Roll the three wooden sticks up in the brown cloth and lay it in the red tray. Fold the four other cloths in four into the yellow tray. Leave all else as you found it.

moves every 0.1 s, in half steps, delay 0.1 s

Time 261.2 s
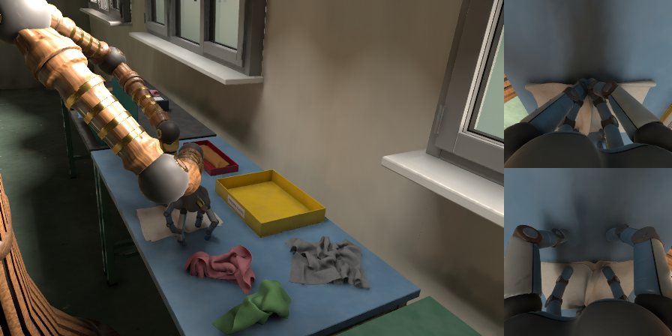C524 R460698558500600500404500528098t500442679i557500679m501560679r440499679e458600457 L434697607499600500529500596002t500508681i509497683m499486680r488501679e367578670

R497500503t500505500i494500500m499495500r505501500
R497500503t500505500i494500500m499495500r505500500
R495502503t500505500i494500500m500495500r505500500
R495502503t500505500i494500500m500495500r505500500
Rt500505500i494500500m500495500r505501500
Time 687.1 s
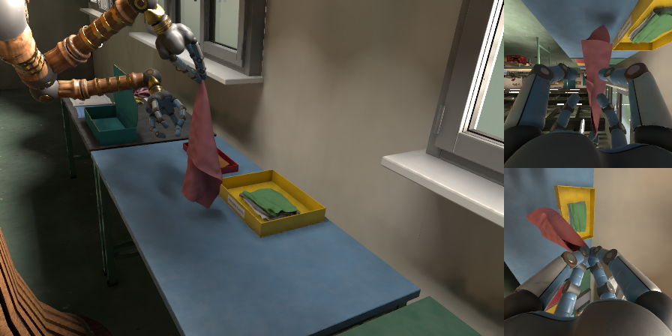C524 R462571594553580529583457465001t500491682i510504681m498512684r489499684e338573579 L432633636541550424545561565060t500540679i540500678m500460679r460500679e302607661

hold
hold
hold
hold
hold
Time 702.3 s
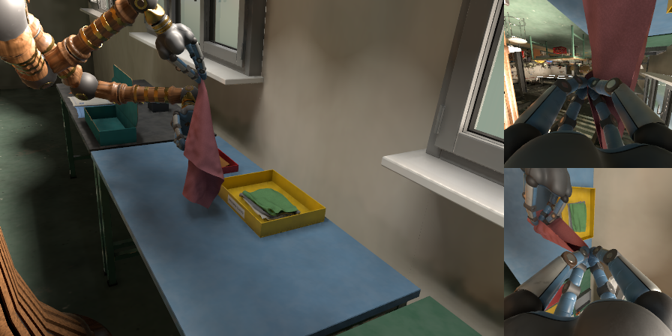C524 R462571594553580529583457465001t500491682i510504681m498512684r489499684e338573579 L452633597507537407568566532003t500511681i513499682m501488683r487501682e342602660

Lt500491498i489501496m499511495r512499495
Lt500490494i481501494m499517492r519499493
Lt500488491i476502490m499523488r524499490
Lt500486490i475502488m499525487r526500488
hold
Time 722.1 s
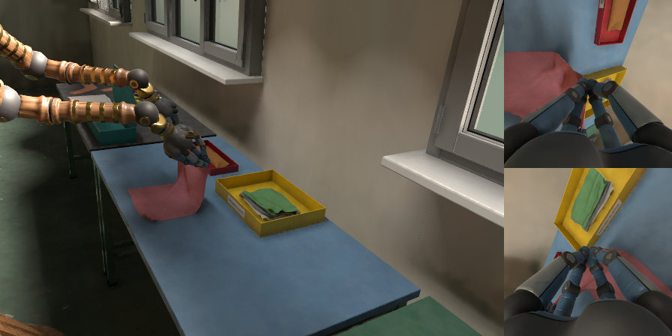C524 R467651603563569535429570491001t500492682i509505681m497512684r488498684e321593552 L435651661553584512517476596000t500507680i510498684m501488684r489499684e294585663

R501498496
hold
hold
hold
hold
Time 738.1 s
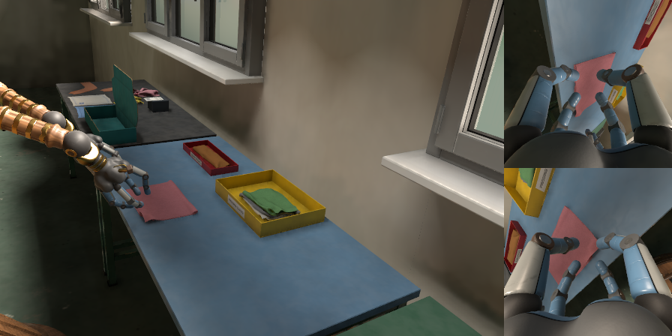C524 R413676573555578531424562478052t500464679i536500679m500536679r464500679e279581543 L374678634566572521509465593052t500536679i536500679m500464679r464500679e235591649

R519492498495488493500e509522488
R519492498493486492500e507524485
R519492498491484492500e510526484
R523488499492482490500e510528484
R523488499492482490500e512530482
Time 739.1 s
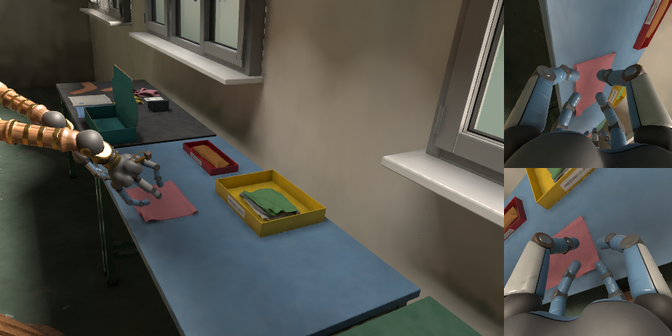C524 R426670575557574537450566445052t500464679i536500679m500536679r464500679e285597532 L374678634566572521509465593052t500536679i536500679m500464679r464500679e235591649

R524484503486474487500e524534474
R524484503486472487500e525538469
R522482505486470487500e526538467
R520482504485470485500
R519482506483470484500
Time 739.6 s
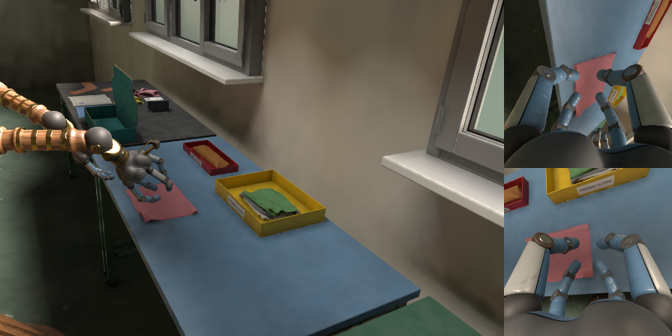C524 R432666577556572541476562425052t500464679i536500679m500536679r464500679e291607524 L374678634566572521509465593052t500536679i536500679m500464679r464500679e235591649

R517482508483468484500
R514482509483466484500e535536462
R513482507481466484500e536532465
R511484506479466483500e539534459
R509484508479464483500e542534456
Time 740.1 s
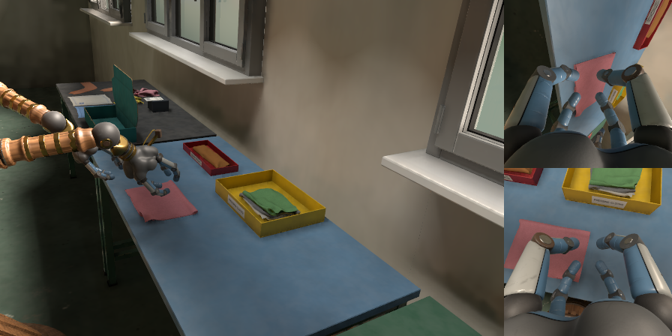C524 R437661580554571545511547412052t500464679i536500679m500536679r464500679e300617513 L374678634566572521509465593052t500536679i536500679m500464679r464500679e235591649

R507486506479464483500e545532454
R505486505479464481500e545530454
R503486507479462481500e547528453
R500486508479462483500e553526454
R498484510481462484500
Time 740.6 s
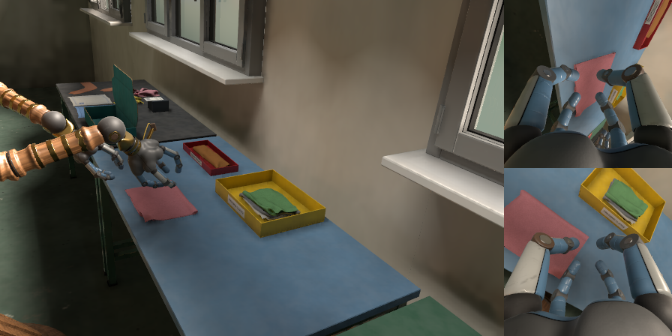C524 R438658582550572547548522415052t500464679i536500679m500536679r464500679e312626500 L374678634566572521509465593052t500536679i536500679m500464679r464500679e235591649

R496482509483462482500
R494480511485464483500
R491478514487464485500
R486478516489462485500
R485480513489460485500
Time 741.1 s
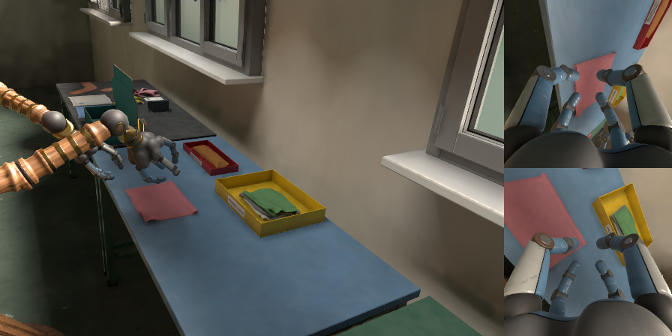C524 R436652587544573553577499436052t500464679i536500679m500536679r464500679e327631487 L374678634566572521509465593052t500536679i536500679m500464679r464500679e235591649

R481482512489460485500
R478484510489462485500
R474486509489462485500
R471488504487460485500e570498451
R469492502486460487500e579496447
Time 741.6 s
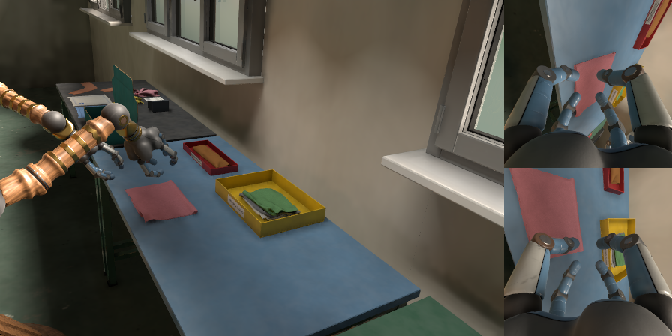C524 R430648591535573558593479471052t500464679i536500679m500536679r464500679e343633475 L374678634566572521509465593052t500536679i536500679m500464679r464500679e235591649

R470496496486460487500e574492452
R466496495486460487500e570488458
R467498493484460486500e570484460
R465502491484460488500e569482464
R466504487484462488500e569480466
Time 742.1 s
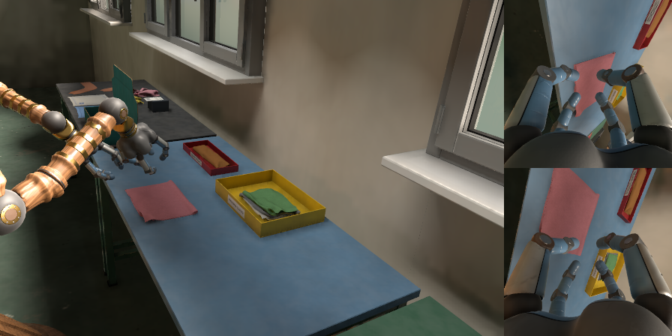C524 R421648591523578558593464511052t500464679i536500679m500536679r464500679e361631463 L374678634566572521509465593052t500536679i536500679m500464679r464500679e235591649

R467506483484462488500e566478467
R470506479484462490500e564476471
R471506475484464490500e563474475
R471508473484464490500e560472476
R473510472483464492500e560470478
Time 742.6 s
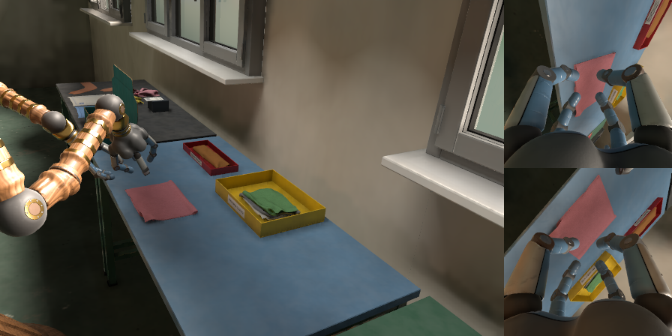C524 R412650586513585551577459548052t500464679i536500679m500536679r464500679e379625454 L374678634566572521509465593052t500536679i536500679m500464679r464500679e235591649

R474510470483466492500e557468482
R477508466485466493500e555468483
R479508465485466495500e552468485
R481510463483468494500e552468489
R484510462483470494500e549466490
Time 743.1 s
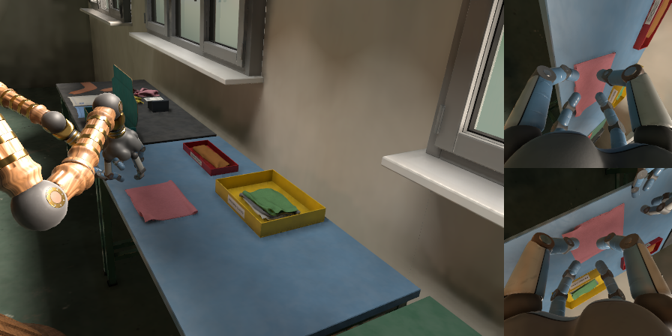C524 R405653577505591541553463577052t500464679i536500679m500536679r464500679e394616448 L374678634566572521509465593052t500536679i536500679m500464679r464500679e235591649

R484510460485472495500e545466489
R486508460485472495500e543466491
R490506461484474497500e542466495
R490506461484476497500e540466496
R492506461486476497500e536468495
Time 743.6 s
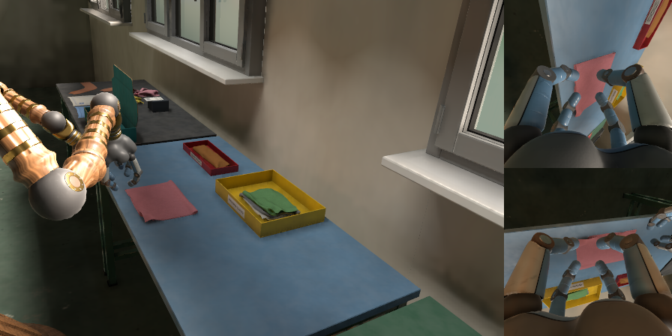C524 R401656566501596527528473592052t500464679i536500679m500536679r464500679e406607444 L374678634566572521509465593052t500536679i536500679m500464679r464500679e235591649

R494504462486476497500e533468497
R496504462486478497500e533468499
R496502462486480499500e531470500
R497502465488482499500e527474500
R498502469488484499500e525474499
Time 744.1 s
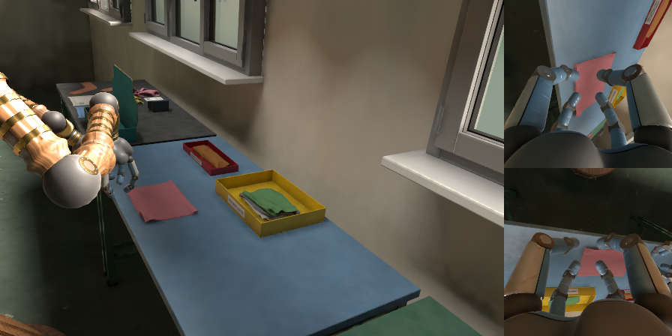C524 R400658556500599515506485599052t500464679i536500679m500536679r464500679e415598443 L374678634566572521509465593052t500536679i536500679m500464679r464500679e235591649

R498500469488486499500e522474503
R498500471490486498500e520478500
R500500473492488498500e518480500
R499500477492490500500e516482501
R500498480492490500500e514482503
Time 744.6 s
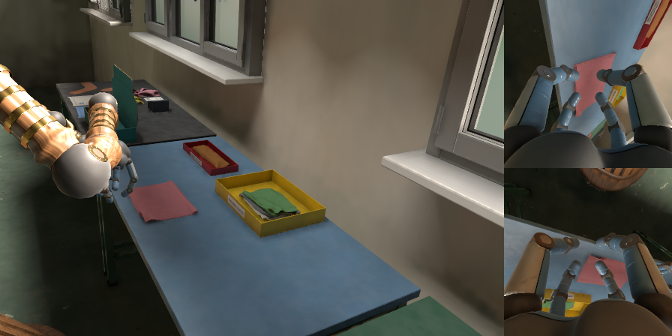C524 R400658548500600506493494600052t500464679i536500679m500536679r464500679e421591442 L374678634566572521509465593052t500536679i536500679m500464679r464500679e235591649

R500500482494492499500e512486501
R499500484496494499500
R499498485496494499500
R500498490496496499500
R499500494498498502500
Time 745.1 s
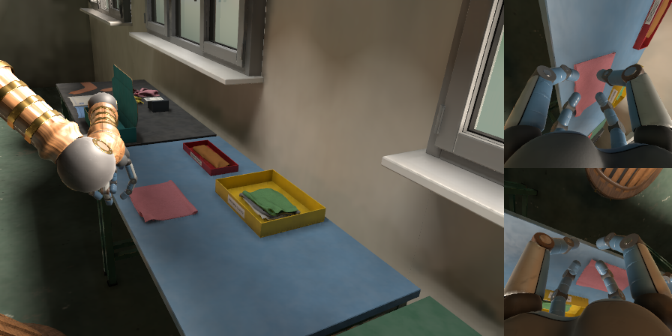C524 R400658544500600501486499599052t500464679i536500679m500536679r464500679e424588442 L374678634566572521509465593052t500536679i536500679m500464679r464500679e235591649

R499500496
hold
R498498498
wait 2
B501500500
B508500500
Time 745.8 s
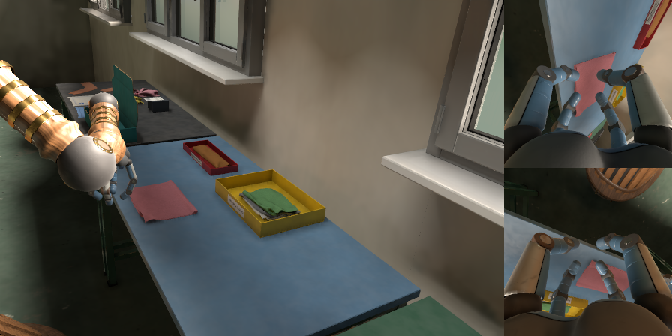C524 R400658543500600500486500599052t500464679i536500679m500536679r464500679e424587442 L374678634566572521509465593052t500536679i536500679m500464679r464500679e235591649

B519500500
B530500500
B537500500
B542500500
B544500500
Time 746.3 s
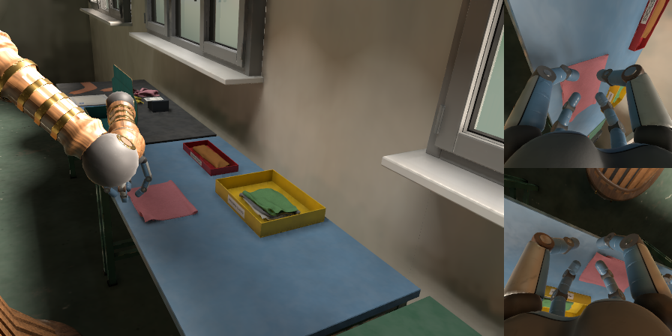C524 R413658550500600500486500599052t500464679i536500679m500536679r464500679e434587448 L387678641566572521509465593052t500536679i536500679m500464679r464500679e246591655

B542500500
B537500500
B530500500
B521500500
B510500500
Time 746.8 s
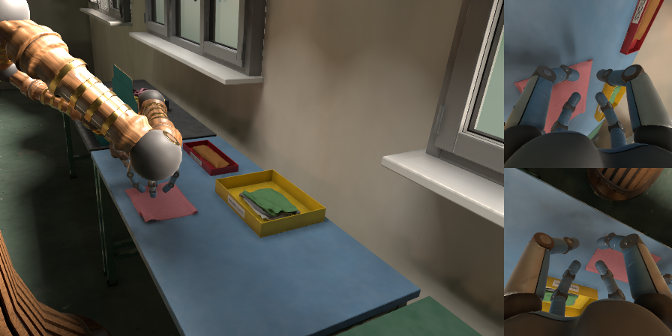C524 R431658560499600500486500599052t500464679i536500679m500536679r464500679e453587458 L405678651566572521509465593052t500536679i536500679m500464679r464500679e264591665

hold
hold
R491500504500502500500t500496500i504500500m500504500r496500500 L505494497503506505500t500503500i504500500m500496500r496500500 B500500500
R487504514500504500500t500490500i510500500m500510500r490500500 L519492498506512509500t500509500i509500500m500491500r490500500
R481506522500506500500t500486500i515500500m500515500r485500500 L529492500507518514500t500514500i514500500m500486500r485500500
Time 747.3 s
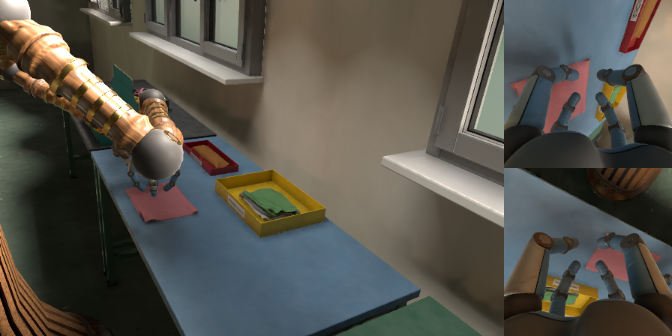C524 R430658561500600500487500599057t500462679i537500679m500538679r462500679e456588460 L406677651565573520512464592056t500538679i538500679m500462679r463500679e268590668

R474506527500508500500t500484500i518500500m500517500r483500500 L529488498508524518500t500517500i517500500m500483500r483500500
R468504526500508500500t500486500i516500500m500515500r485500500 L528484494510526521500t500515500i516500500m500484500r484500500
R466504523500508498500r490500500 L528484492512524519500r490500500
R466506523502508498500 L529486490510524519500
R468508524502508500500 L529488490510524521500e601444544
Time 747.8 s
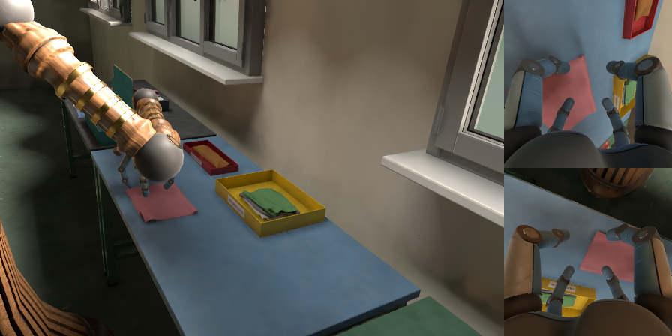C524 R423660569500600500494500600098t500441679i559500679m500558679r442500679e453593469 L415675650555582514539460583098t500559679i559500679m500441679r441500679e290577686

R472510525500508500500 L530490492510524519500
R472510525500508498500 L531492490510526519500
R472510525500508498500 L531492490510526521500
R472510525502506500500 L529494488510524521500
R474510525502506500500 L529496488510526519500
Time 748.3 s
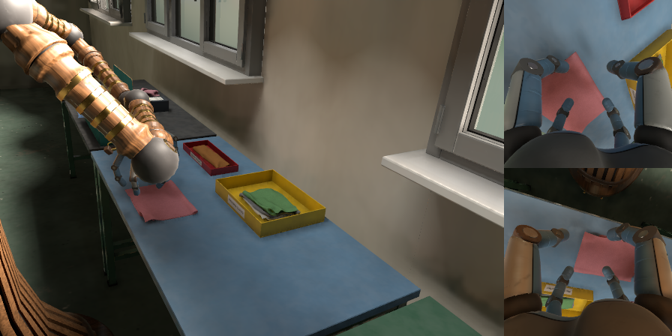C524 R415663577500600499502501600099t500441679i560500679m500559679r440500679e449599478 L423673648542590511565462566100t500560679i560500679m500440679r441500679e318561695

R474512525500508500500 L530496486509528516500
R474512525500508498500 L532498486505528515500
R474512527502508498500 L532500486503528515500
R475514529502508500500 L534500485503530513500
R476514528502508500500 L536502483503530513500e580464478
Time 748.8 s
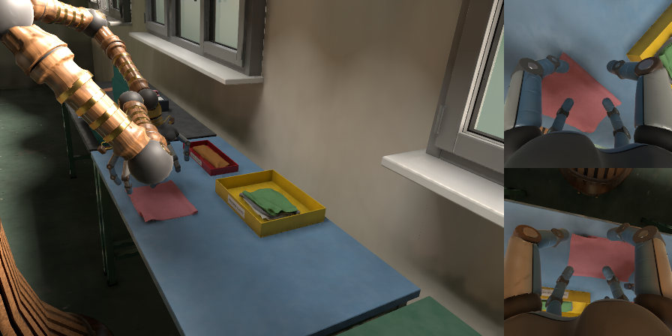C524 R408667585500600499509501600099t500441679i560500679m500559679r440500679e444604487 L432674644530595506585470543100t500560679i560500679m500440679r441500679e344547694

R476514528502508500500 L536504483503530515500e569482476
R476514528502508498500 L534504483503530515500e556496475
R476518528502508498500 L533506480503528513500e559494472
R478520528502508500500 L533508480503528513500e553506471
R480522524500508500500 L531510480503530513500e541522472
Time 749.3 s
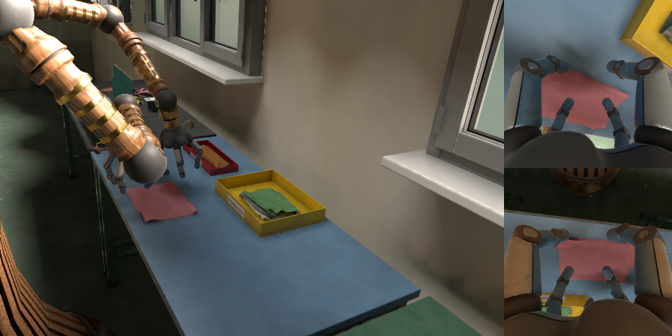C524 R401672594500600500518500598099t500441679i560500679m500559679r440500679e439608496 L441676640519598502597481516100t500560679i560500679m500440679r441500679e362541688

R481524522502508500500 L527514481503530513500
R483526521502508500500 L522514482503530513500
R486528517502508498500e488506520 L520514482503528513500
R486534516502506498500 L516520483502526511500
R489540514502506500500 L512530484502524511500
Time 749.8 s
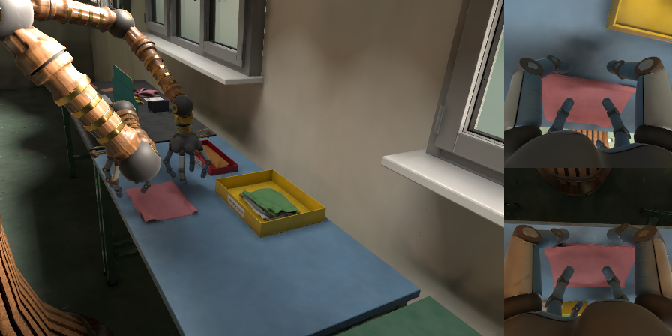C524 R397680600500600500525500597099t500441679i560500679m500559679r440500679e433611503 L448680635506600501599494487100t500560679i560500679m500440679r441500679e375544680

R492550510 L507544487500520508500
R495558505502502500500 L504556489499514504500
R495550503502502498500 L502550492500508502500e514540474
R498534502 L501536494500506500500e513528478
R498516500 L498516498
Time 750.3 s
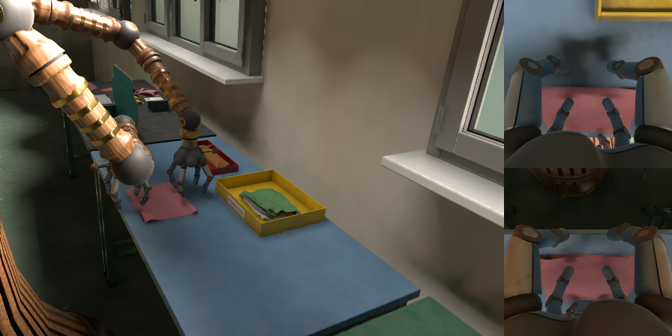C524 R395694603500600500528500596099t500441679i560500679m500559679r440500679e428615505 L450693633500600500596500472100t500560679i560500679m500440679r441500679e381553672

L498502498
R499498496500500500500
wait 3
R500500498 L500498498
hold
R500498498
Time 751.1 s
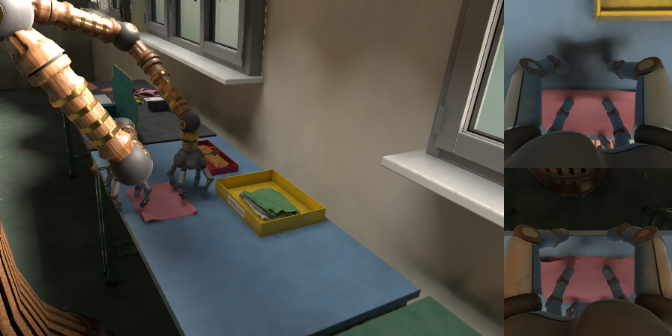C524 R395695603500600500528500596099t500441679i560500679m500559679r440500679e427615504 L450695633501600500596499471100t500560679i560500679m500440679r441500679e382554671

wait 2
L500500498
R500502498
R502506500 L500504498
R502506500 L500506498
R502506498 L500508498
